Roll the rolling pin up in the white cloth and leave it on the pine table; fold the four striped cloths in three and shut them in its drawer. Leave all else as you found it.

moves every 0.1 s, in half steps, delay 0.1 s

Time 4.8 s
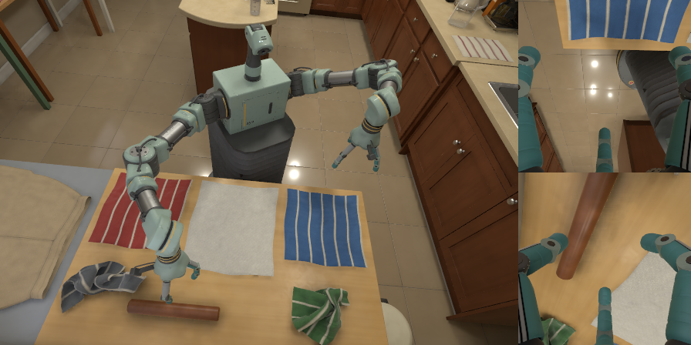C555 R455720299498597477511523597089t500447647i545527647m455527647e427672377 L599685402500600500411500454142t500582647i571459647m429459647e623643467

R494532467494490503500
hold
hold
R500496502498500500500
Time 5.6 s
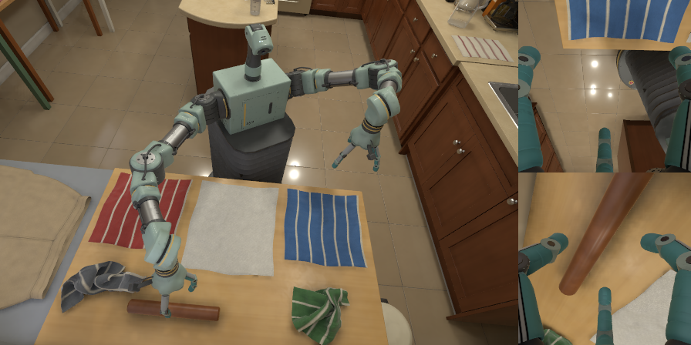C555 R454725294498597474507526596089t500447647i545527647m455527647e429675375 L599685403500600500411500454142t500582647i571459647m429459647e623643467

R501534494
R499546490
R500554486
R498556486
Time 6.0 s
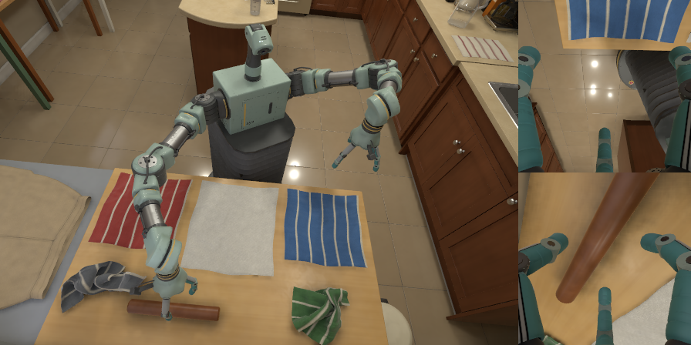C555 R454732292498597474507526596089t500447647i545527647m455527647e431679374 L599685403500600500411500454142t500582647i571459647m429459647e623643467

R499548488
R499538492
R500522496
hold
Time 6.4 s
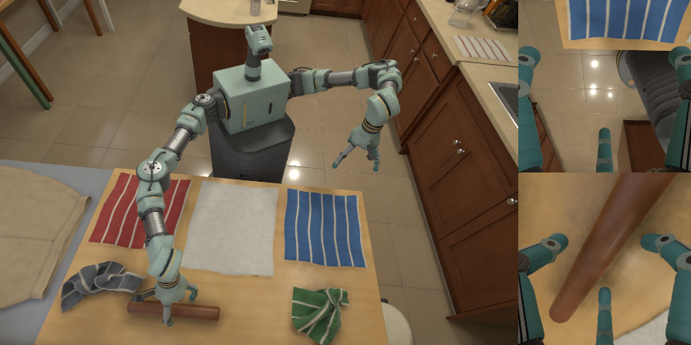C555 R453739290498597474507526596089t500447647i545527647m455527647e433683373 L599685402500600500411500454142t500582647i571459647m429459647e623643467

R502502502
hold
hold
hold
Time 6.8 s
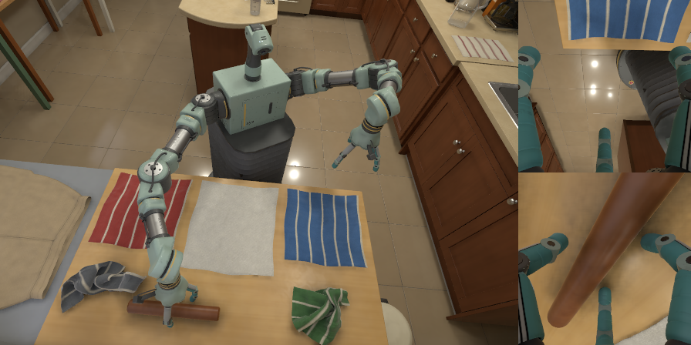C555 R454740289498597474507526596089t500447647i545527647m455527647e433683373 L599685403500600500411500454142t500582647i571459647m429459647e623643467

hold
hold
R501492506
R501490508
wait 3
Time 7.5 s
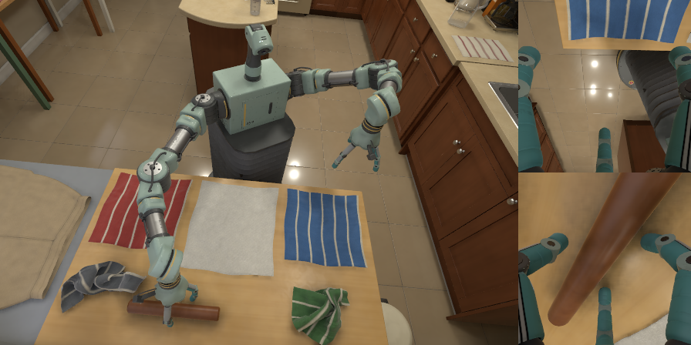C555 R454739290498597474507526596089t500447647i545527647m455527647e432683373 L599685403500600500411500454142t500582647i571459647m429459647e623643467

hold
Rt500505500i496497500m504497500
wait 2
Rt500505500i496498500m504498500
Rt500505500i496498500m504498500
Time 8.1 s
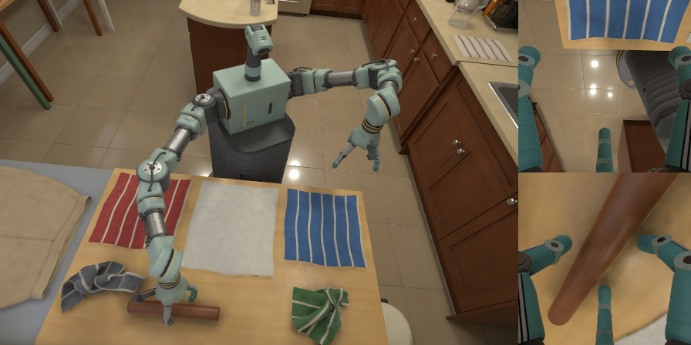C555 R454739290498597474507526596081t500451647i542524647m458524647e432683373 L599685403500600500411500454142t500582647i571459647m429459647e623643467

Rt500505500i496498500m504498500
Rt500505500i496497500m504497500
Rt500505500i495497500m505497500
Rt500505500i495497500m505497500
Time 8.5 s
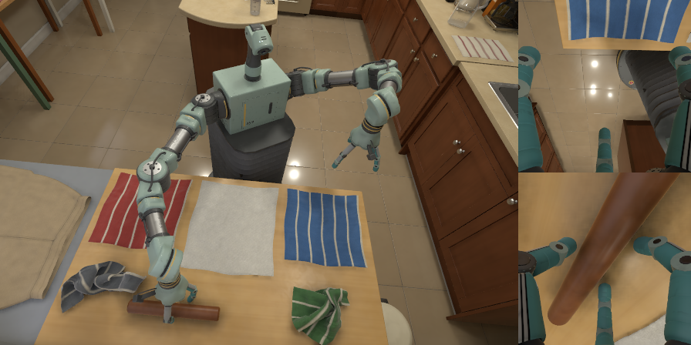C555 R454739290498597474507526596069t500458647i537521647m463521647e432683373 L599685403500600500411500454142t500582647i571459647m429459647e623643467

Rt500506500i495497500m505497500
Rt500506500i495497500m505497500
Rt500500499i495497500m505497500
Ri495497500m505497500
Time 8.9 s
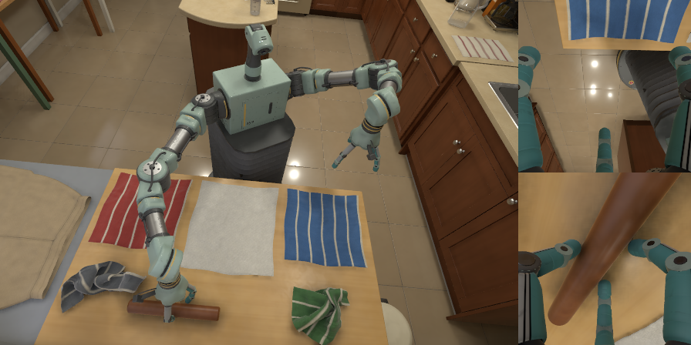C555 R454739290498597474507526596059t500462647i532519647m468519647e432683373 L599685403500600500411500454142t500582647i571459647m429459647e623643467

Ri495497500m505497500
Ri495497499m505497499
Ri495497499m505497499
Rt500500501i495497499m505497499
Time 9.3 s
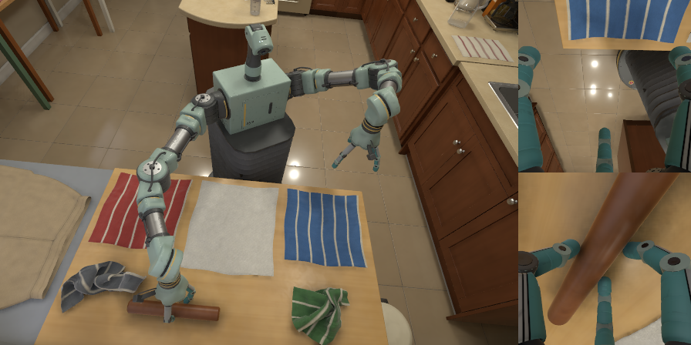C555 R454739290498597474507526596052t500460646i527516647m473516647e432683373 L599685403500600500411500454142t500582647i571459647m429459647e623643467

Rm504497500
Ri496498500m504497500
Ri496498500m504497500
Rt500501499i496497500m505497500
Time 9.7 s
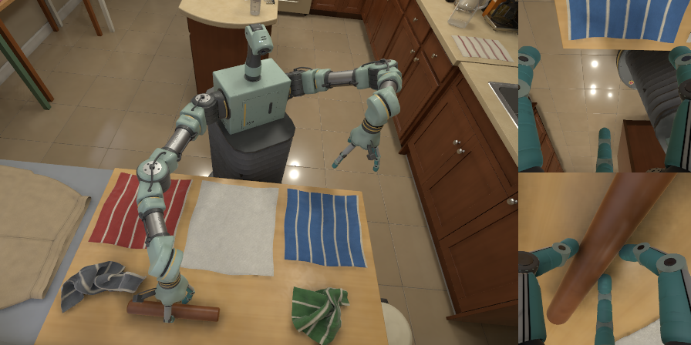C555 R454739290498597474507526596047t500459647i523514646m477514647e432683373 L599685403500600500411500454142t500582647i571459647m429459647e623643467

Ri496497500m505497500
Ri496497500m505497500
Rt500501500i496497500m505496500
Rt500501500i495497500m506496499
